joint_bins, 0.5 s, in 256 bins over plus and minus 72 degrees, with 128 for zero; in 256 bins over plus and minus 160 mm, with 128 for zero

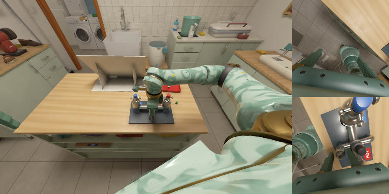R joints 75 51 -81 124 -142 111 158, 381 -201 100, 0 0 -100, 85 -53 0, 42. L joints 102 63 -77 114 150 -133 102, 413 303 281, 0 0 -100, 0 -100 0, 110. Torso joints 354. Base. Head -27 48. Camera 131 -36 538, 59 -30 -75, -45 -89 0

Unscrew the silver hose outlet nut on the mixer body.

126 128 129 127 128 126 128 4 128 128 128 128 128 128 128 255 128 128 128 128 128 128
